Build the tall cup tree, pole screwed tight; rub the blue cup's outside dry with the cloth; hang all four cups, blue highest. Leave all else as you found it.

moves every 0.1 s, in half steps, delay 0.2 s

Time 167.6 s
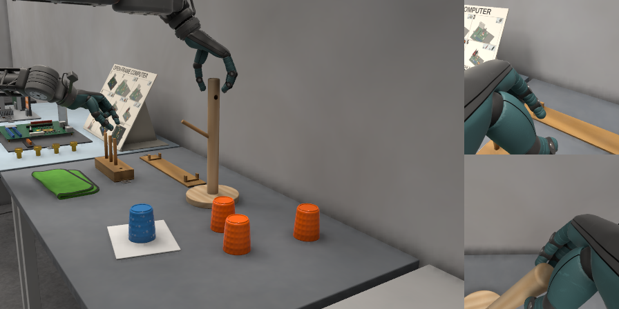C516 R489540548500600500599500487039t515520624i521573625m504573625r488574621e462486461 L413575590561579502487513402016t515475624i515432626m506457574r490459566e291541584

R500498500500538500500 L475512529484476505500e498494494
R500506498500536502500 L481512519490484504500
R500502498500534500500 L492504508
R502496500500524500500e487494526
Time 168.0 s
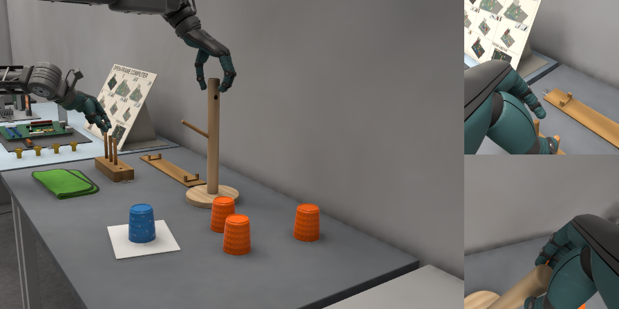C516 R489540548500600500592500461039t515520624i521573625m504573625r488574621e458488467 L407579597557582503505500400016t515475624i515432626m506457574r490459566e291541583

R500500502498512500500 L502500500
R500500500
hold
hold
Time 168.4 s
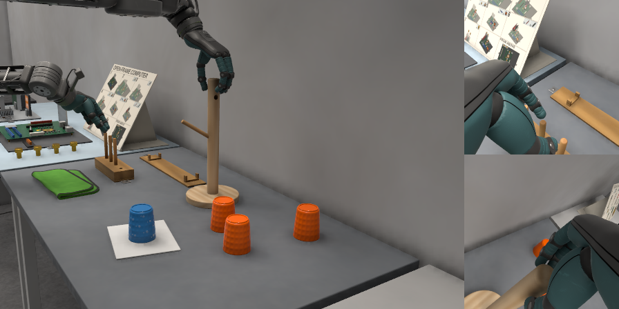C516 R489539548500600500586500448039t515520624i521573625m504573625r488574621e456487471 L407578598557582504506500400016t515475624i515432626m506457574r490459566e291541583

hold
hold
R500502500
hold
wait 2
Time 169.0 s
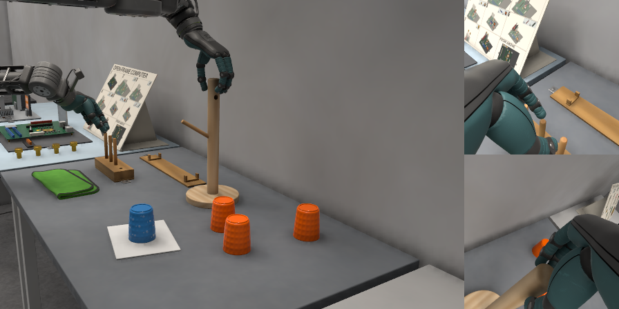C516 R489540548500600500586500449039t515520624i521573625m504573625r488574621e456487471 L407579598557582504506500400016t515475624i515432626m506457574r490459566e291541583

L510506498
L518514495
L526524491500500502500
L526528491
L518532493
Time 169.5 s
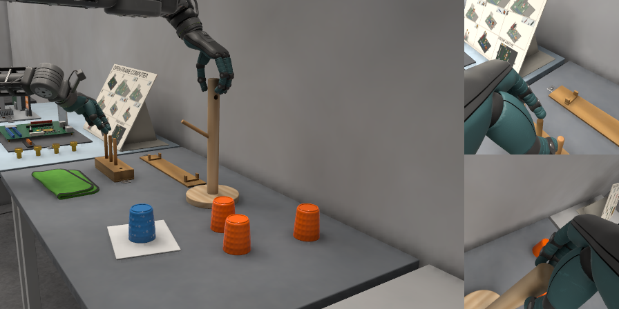C516 R489540548500600500586500449039t515520624i521573625m504573625r488574621e456487471 L409580597557582504506500400016t515475624i515432626m506457574r490459566e294543581

L508530498
L502526500
L500520500
hold
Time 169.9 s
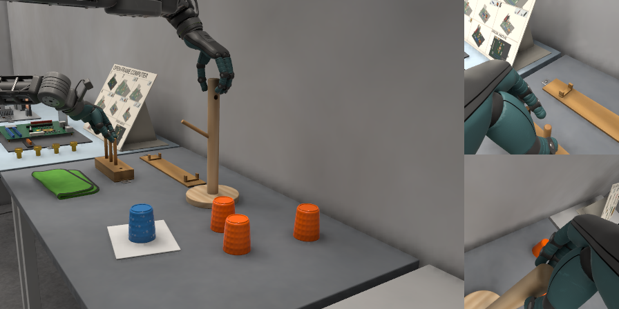C516 R489540548500600500586500449039t515520624i521573625m504573625r488574621e456487471 L413586596557582504506500400016t515475624i515432626m506457574r490459566e296546579

hold
hold
L502500502t500495500i500506500
hold
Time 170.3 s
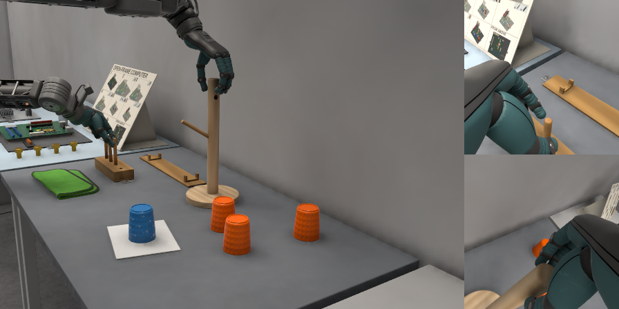C516 R489540548500600500586500449039t515520624i521573625m504573625r488574621e456487471 L413588596557582504506500400016t515475624i515432626m506457574r490459566e296546578

Lt500495500i500507500
Lt500496500i501507500
Lt500496500i501507500
Lt500496500i501507500
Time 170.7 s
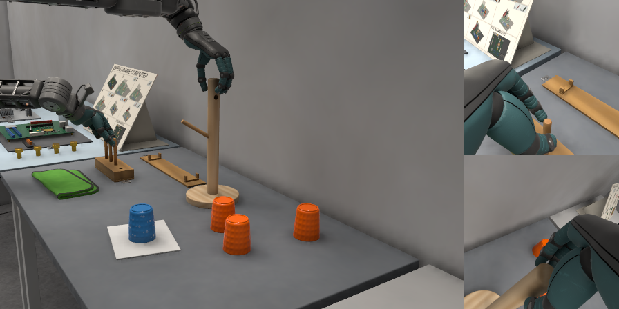C516 R489540548500600500586500449039t515520624i521573625m504573625r488574621e456487471 L413588596557582504506500400007t515470624i515438626m506456574r490459566e297546578

Lt500495500i501507499
Lt499495500
Lt500497499i501505499
Lt500493497i501509497m500500497r500500498
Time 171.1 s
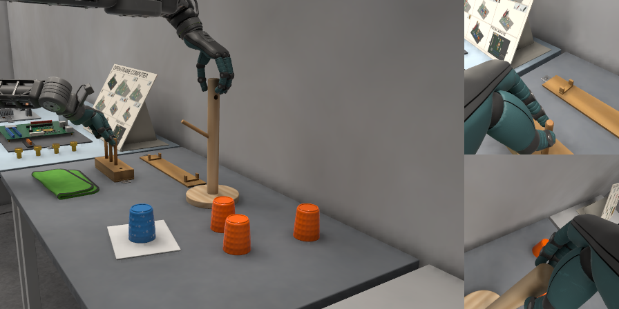C516 R489540548500600500586500449039t515520624i521573625m504573625r488574621e456487471 L413588596557582504506500400000t516466625i517445626m506456574r490459566e297546578

Lr500500497
Lt501490498i501510497m500500497
Lt501490497m500500497r500500497
Lm500500497r500500497
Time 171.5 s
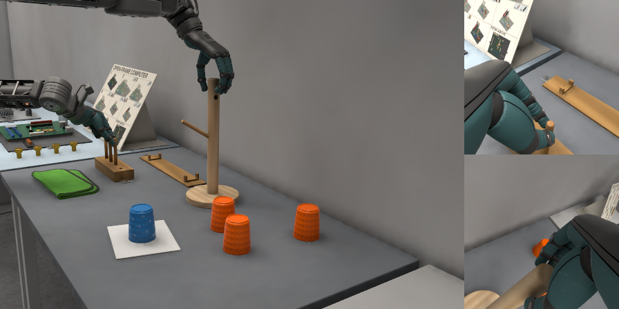C516 R489540548500600500586500449039t515520624i521573625m504573625r488574621e456487471 L413588596557582504506500400000t515466624i516447626m506456571r490459563e297546578

Lm500500497
Lm500500497r500500497
Rt500505500i500494500m500494500r500495500 L500498500t502490497m500500497
Rt500511500i500489500m500489500r500489500 L500488500m500500497r500499498
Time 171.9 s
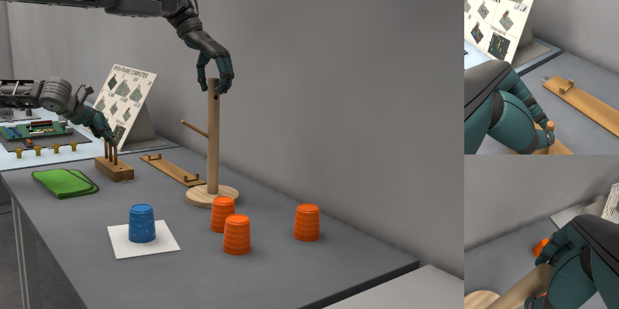C516 R489540548500600500586500449039t515520624i521573625m504573625r488574621e456487471 L413588596557582504506500400000t515466624i516447626m507456568r490459560e297546578

R500500502t500505500i500495500m500499499r500494500 L500474500e500490512
Rt501506499i500498499m500499499r500496500 L502456498
R502500502500498500500t502516495i499494497m500498498 L506444494502504500500m500499499r500499499
R502500502500488500500t503526491i499487496m500493498 L519438477508514498500
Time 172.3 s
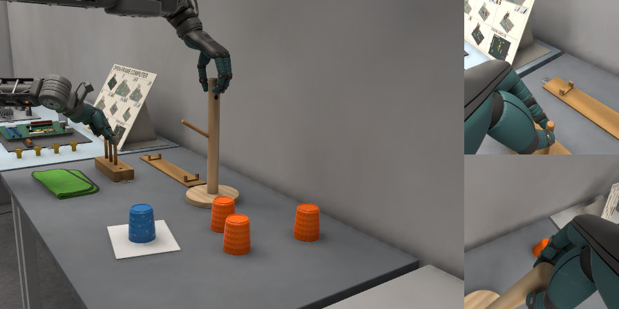C516 R489540548500600500586500449027t515525624i521567626m504568625r488566621e456487471 L413585596557582504506500400000t515466624i516447626m507456564r490459558e297545580

R500500500500478500500t503525491i499485495m500494498 L533438459516524497500
R500498500500468500500t503525491i499481494m500493498r500497500 L540448449520530497500
R500498500500464500500m500492498 L538462449522532497500e518496513
R500498502502462500500i500480494r500497500 L532476453522532497500e512494512
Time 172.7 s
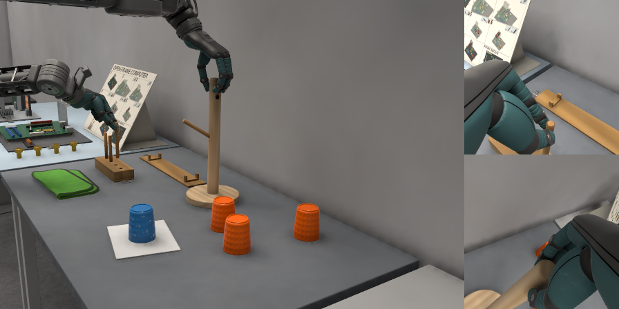C516 R489540548500600500591500458022t515530623i521568625m504565624r488565621e458487468 L417573590558581503495508400000t515466624i516447626m507455564r490458557e300545582

R500498502502460500500t503526491i500480494 L530484455522530495500e508494508
R500498500500460500500t501519494i500484496m501496499 L528490453520530495500
R500498498500462500500t501517495i499485496 L528490453520532497500
R500498500500462500500 L528490455522532497500
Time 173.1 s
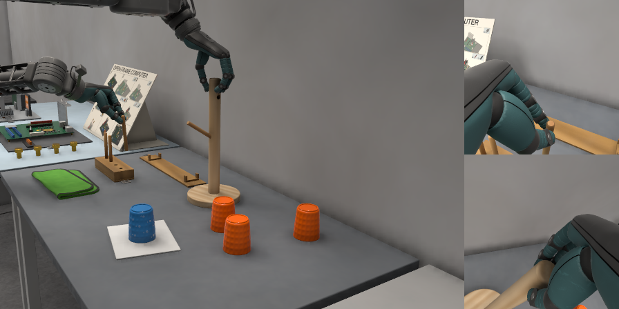C516 R489540549500600500599500484021t515530623i522567625m504563624r488562621e462486460 L424568581561579503474523406000t515466624i516447626m507455564r490458557e302544584

R500498502500462500500i499486496 L527490457522532497500
R500500500500462500500e511496466 L530490455520530495500
R500500500500462500500 L530490455520530495500
R500498500500460500500 L530490455520532497500
